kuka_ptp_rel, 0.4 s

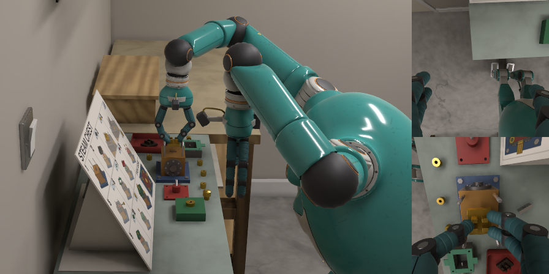R joints 141 71 -92 109 113 -87 59, 477 -156 110, 3 0 -100, 99 11 3, 17, tips 0 -17 145, 12 17 147, -12 17 147. L joints 143 106 -67 125 -48 113 -30, 316 309 220, 0 -1 -100, 0 -100 1, 126, tips 0 75 145, 12 -74 147, -12 -74 147. Torso joints 352. Camera 350 1574 792, 2 -93 -36, -100 -4 4

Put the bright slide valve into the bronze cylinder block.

R: PTP_REL {A1 -0.26, A2 -0.04, A3 -1.85, A4 1.03, A5 -0.86, A6 2.16, A7 0.27}
R: GRIP(1.9)
